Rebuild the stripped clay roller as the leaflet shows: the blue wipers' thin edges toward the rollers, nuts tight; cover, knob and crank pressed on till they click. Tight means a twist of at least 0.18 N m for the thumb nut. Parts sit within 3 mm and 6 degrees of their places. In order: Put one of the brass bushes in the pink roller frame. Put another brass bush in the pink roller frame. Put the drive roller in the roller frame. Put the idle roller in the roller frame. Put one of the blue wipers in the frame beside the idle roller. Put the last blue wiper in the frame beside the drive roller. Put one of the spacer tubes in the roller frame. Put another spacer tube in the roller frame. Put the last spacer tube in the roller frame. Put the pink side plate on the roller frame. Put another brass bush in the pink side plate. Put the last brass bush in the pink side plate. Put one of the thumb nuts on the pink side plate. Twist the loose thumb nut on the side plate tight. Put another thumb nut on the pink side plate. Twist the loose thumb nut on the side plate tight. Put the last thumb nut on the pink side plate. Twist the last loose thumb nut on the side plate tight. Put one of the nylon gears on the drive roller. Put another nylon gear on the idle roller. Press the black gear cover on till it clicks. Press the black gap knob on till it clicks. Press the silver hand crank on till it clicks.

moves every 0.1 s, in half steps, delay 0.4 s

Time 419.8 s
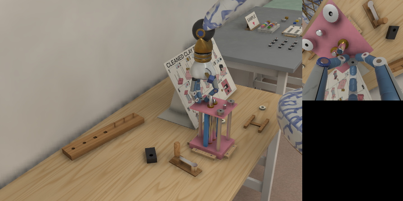C529 R536644518500600500412500548020t500483645i516506645m484511645e591525494

R500500500500498500500t500502499i496499499m502497499
R500500500500488500500t500499500i500499500m500500499
R500500500500450500500t500499500i501500500m499501500
R502500501500410500500
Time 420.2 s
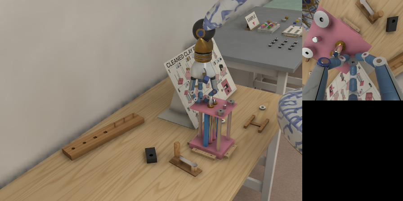C529 R536644518500600500414500552020t500483645i517506646m484511645e591525494

R500498500502390501500
R500498500502386501500
R500500500500386500500
R499500502500394500500t500498501i497502501m497499501
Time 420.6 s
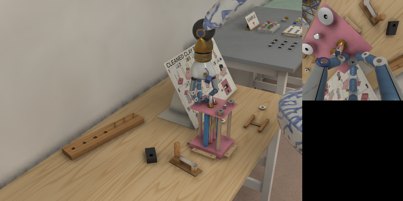C529 R536644518500600500407500537023t500482646i518506646m482512645e591525495

R499500502500432500500t500502499i494501498m503496499
R500500500500474500500t500512495i483494492m514490493
Rt500520489i475487483m524486485
Rt500515492i480489488m519489489
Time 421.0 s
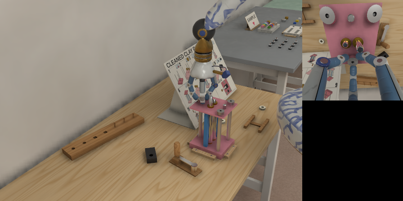C529 R536644518500600500411500454024t500481646i518506646m482512646e594525502

R500498500t500513493i482490489m516490490
Rt500513494m516490491
hold
hold
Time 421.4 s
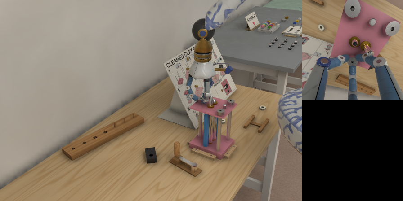C529 R536644518501600500429500429019t500483645i515507645m484510645e594525505

hold
R500496500
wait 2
R500498500500514500500t500517491i478489486m520488487
R500498500500530500500t500519489i476487483m523487485
R500496500500534500500
R500496500500534500500t500519490
R500496500500536500500i475488484m521485486
R500496500500536500500
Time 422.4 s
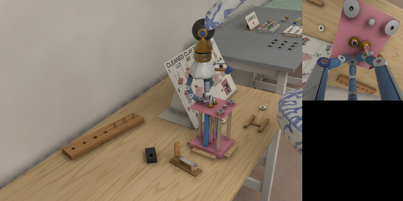C529 R536644518501600500426500433019t500483645i515507645m484510645e594525504

R500498500500534500500i473489483m521483485
R500498500499534502500t500519489i473490483m521481484
R500498500500534500500
R500498500500536500500i473492483m520480484
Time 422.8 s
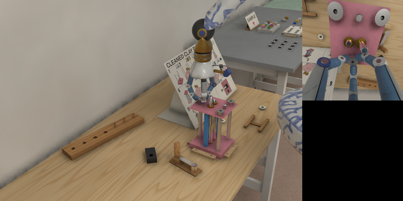C529 R536644518501600500411500454019t500483645i516506645m485512645e594525502

R500498500500536500500
R500498500500534500500e496498483
R500498500500534500500i472493483m520479484
R500498500500536500500
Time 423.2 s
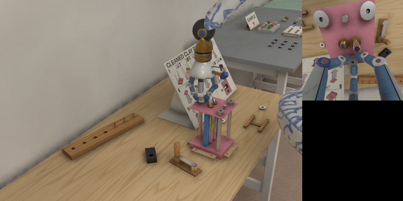C529 R536644518500600500402500479018t500484645i516504645m486512645e593525500

R501498503500536500500
R502498501500534500500i472494483m519478483
R502498501500534500500
R502498501500536500500i472495483m519477483
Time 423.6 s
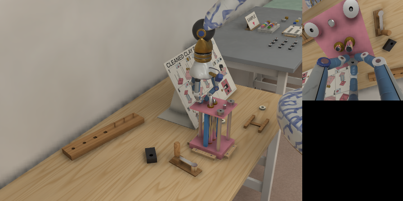C529 R536644518500600500400500505018t500484645i515504645m485512645e592525498

R502498501500536500500
R502498501500532500500t501519489i471496483m519476483
R502498501498520499500
Rt501519489m518475483
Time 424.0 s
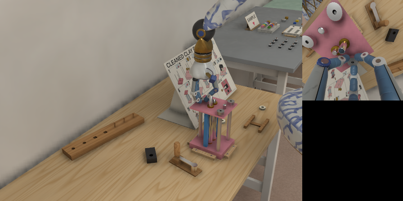C529 R536644518500600500405500531018t500484645i515504645m485512645e591525496

R502498501500502500500
Rt501519489i470497483m519475483
Rt501514493i477494488m518487489
R501498503500498500500t500505498i492499497m508498497
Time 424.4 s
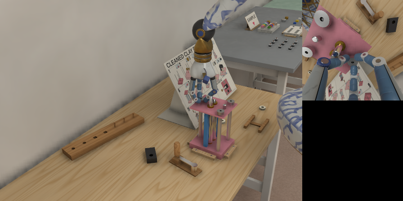C529 R536644518500600500414500551018t500484645i515504645m485512645e591525494

R501498503500490500500t500499500i501499500m501503500
R501498503500450500500t500499500i501500500m501503500
R501498503502408501500m501503500
R502498501502390501500i499499499
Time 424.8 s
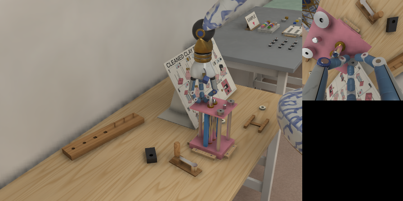C529 R536644518500600500414500552018t500484644i515505645m481505645e591525494

R500500500500386500500m501502500
R500500500500388500500
R500500500500394500500t500501500i495501499m503499499
R500498500500432500500t500509496i484495493m513492494
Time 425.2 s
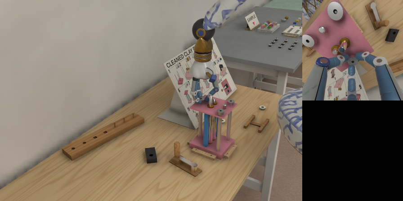C529 R536643518500600500400500506023t500482645i518507646m482509645e593524499

R500500500500474500500t500518491i476489485m523487486
Rt500520489i474486482m526486483
Ri475486483
Ri476486483m525487484
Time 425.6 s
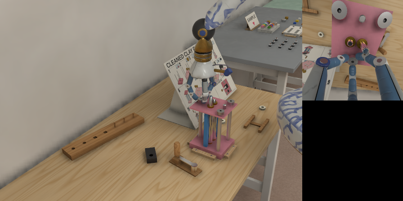C529 R536643518500600500422500438023t500482645i517506646m481510645e594525504

hold
R500500500500504500500
R500500500500516500500
R500500500500528500500
R500502500500534500500i477487485m523487486
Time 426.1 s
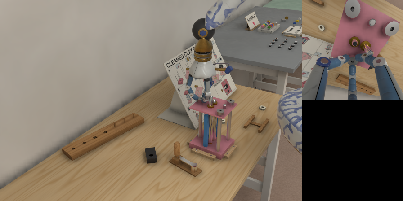C529 R536643518500600500429500429019t500483645i515506645m483509645e595525505

R500506500498534499500t500512493i477492486m519488487
R503508499498534499500t500513493i475492485m519487486
R503508499500536500500i474492484m519486486e493500486
R501508498500528500500e493500486
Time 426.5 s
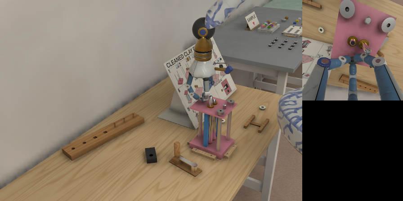C529 R536643518500600500422500438013t500488642i514503644m487509643e595525504

R501508498500518500500
R501508498500514500500
R501508498500512500500
R501508498500512500500
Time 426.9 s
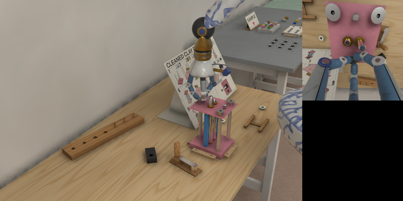C529 R536642519500600500409500459013t500488642i516501644m489512644e594524502

R501508498500514500500
R501508498500514500500
R500500500500496500500
hold
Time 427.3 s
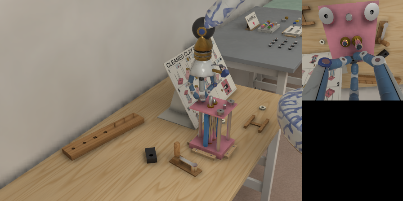C529 R536642519500600500405500470013t500488642i517500644m490512643e593524500

hold
hold
hold
R500506500500498500500t500512494i476493485m517486487
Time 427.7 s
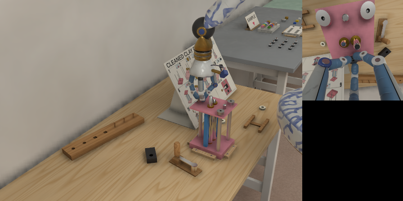C529 R536642519500600500404500473013t500488642i517500644m490512644e593524500

R500510500500492500500t500504498i485498493m509491494
R499512502500472500500t500494503i498505500m497498501
R499512502499452502500t500490504i504509502m492501503
R499512502499440502500t500488505i505510503m491501503
R498512503500442500500t500494503i498505501m498498501
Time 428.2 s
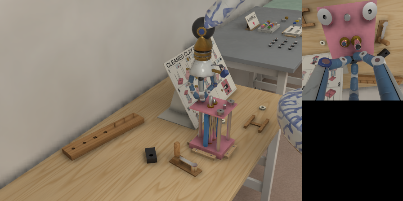C529 R536642519500600500404500471013t500488643i516500644m490512644e593524500

R497512505500462500500t500498502i491498498m505495498
R497512505500482500500t500499501i489495496m508494496
Rt500498503i494497498m506497498
Rm505497498
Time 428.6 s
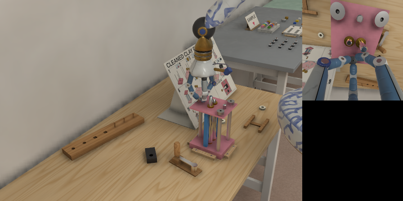C529 R536642518500600500418500443019t500487642i518507645m484511645e594524503

R497510505499500502500i497498498
Rt500497502
R496512502499502502500
R496512502499514502500
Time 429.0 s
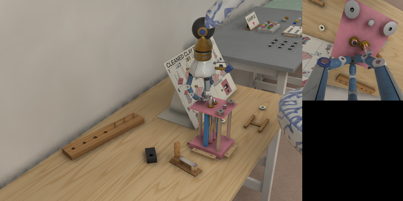C529 R536642518501600500429501429015t500487642i513508645m484509645e594525504

R496512502500528500500
R496512502500534500500
R499512502500534500500
R499512502499534502500
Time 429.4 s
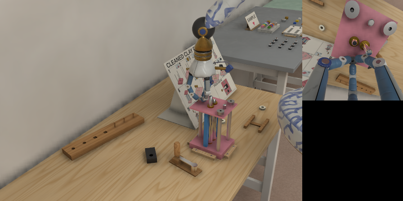C529 R536642518500600500429500430014t500488642i513507644m484510646e595525504

R500512500499536502500
R500512500500536500500t500499501i492500498m503496498
R500512500498536499500t500497502i493502499m501497499
R501512498498536499500
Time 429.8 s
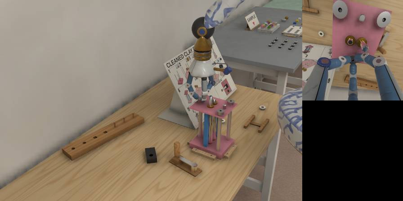C529 R536642519500600500415500448014t500487642i515505645m487510645e594525502

R501512498500536500500
R500512500500538500500t500499501i492503498m502496499
R500512500500538500500i491502498m503495499
R500514500500536500500t500501501i490502497m504494498
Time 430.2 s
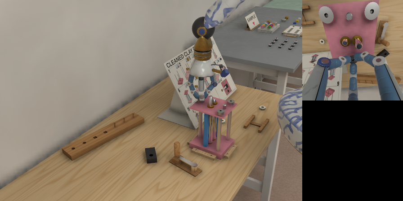C529 R536642519500600500404500472014t500487642i517503644m488509644e593524501

R498514499498536499500t500501500i488502496
R498514499498536499500t500502500i487502496m504492497
R498514499500536500500t500503499i486501495m505491496
R499514497500528500500t500504499i484502495m506490496
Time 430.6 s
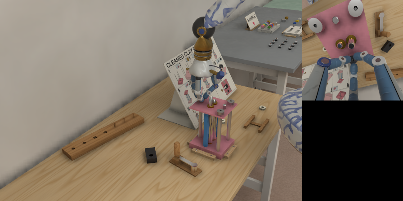C529 R536642519499600500400499498014t500487643i517501644m489510644e593524499

R499514497500518500500i483502494m506490495
R498514499500514500500t500505498i482501493m507489494
R498514499500514500500t500506498i481501493m508488494
R498514499500514500500t500507497i480500492m509487493
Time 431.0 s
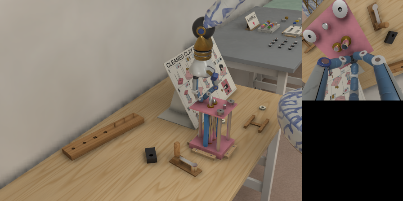C529 R536642519500600500403500524014t500487643i518499644m491512643e592524497

R498514499500514500500
R497514498500514500500t500508497i478499491m510486492
R497514498500512500500t500509496i477499490m511485491
R498514499500512500500t500510495i476499488m512484490
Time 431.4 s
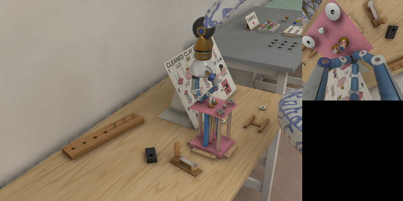C529 R536642519500600500406500534014t500488642i518498644m492513643e592524496

R498514499500514500500
R497514498500514500500t500511495i474498487m513483489
R497514498500514500500t500512494i473498486m514482488
hold
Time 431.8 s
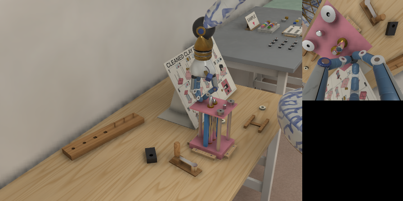C529 R536642519500600500409500542014t500488643i518497644m492513643e592524496

Rt500513493i472497484m515481486
hold
hold
R497500501500500500500
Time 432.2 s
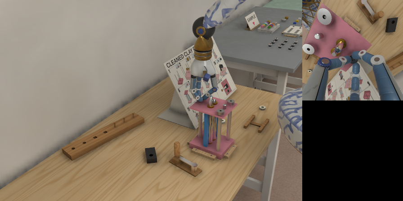C529 R536642519500600500413500550015t500488642i518496644m494514643e591524495

hold
hold
hold
R500500500500500500500
hold
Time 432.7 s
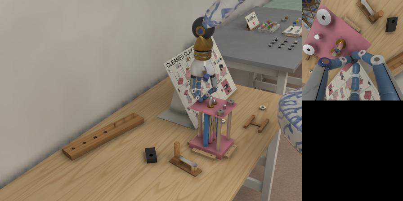C529 R536642519500600499413501550015t500488643i518496644m494514643e592524495

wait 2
Ri474494485m517485487
Rt500507497i480497490m511489492
Rt500497502i493504499m499496500
Rt500490504i503510502m490501503
Rt500488504i505512503m488502504
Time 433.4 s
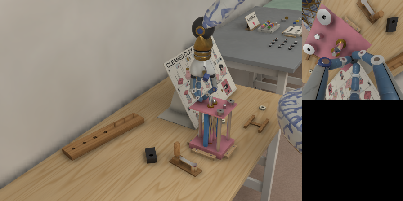C529 R536642519501600500413501550015t500488643i518496644m494514643e591524495

Rt500487504i506513503m486498503
Rt500495502i502512502m493497502
Rt500499500i499506500m497497500
Rt500502500i498502500
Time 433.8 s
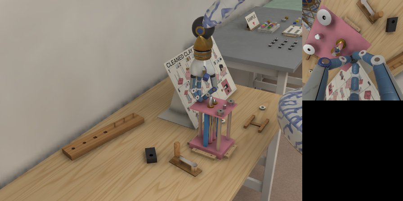C529 R536642519500600499413501550018t500484645i518500645m489513644e592524495

hold
Rt500501500
hold
Ri500499500
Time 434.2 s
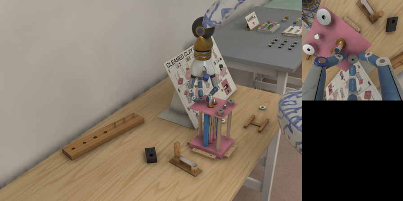C529 R536642519500600500413501550031t500476647i520513647m480511647e592524495

hold
hold
R500502500500502500500
R500502500502504501500
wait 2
R498506499500456500500t500501500i499500500m501500500
R498512496500414500500
R498508499500402500500
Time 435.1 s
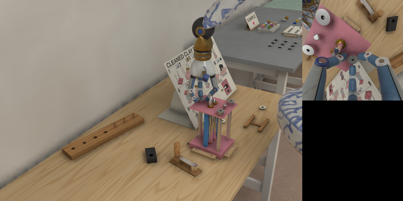C529 R536642519500600500414500551030t500477647i520511647m480511646e591524495

R500502500501400503500
R500500500501398503500
R499500502500406500500t500499500
R499502502500442500500
